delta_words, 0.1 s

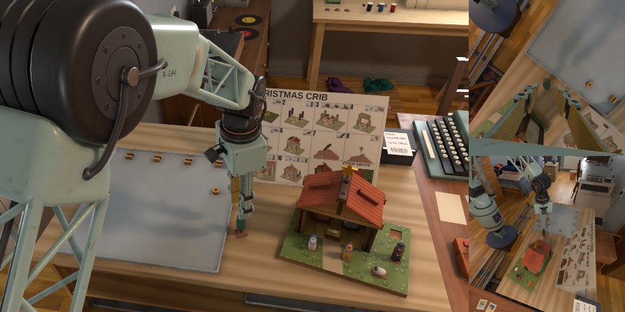R 1 756 653, -1 100 0, -35 -1 94, 47. Base. Camera 888, -1 67 74, 100 2 0

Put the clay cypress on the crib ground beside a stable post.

R down 32 near 1 tipaway 0 B500500500
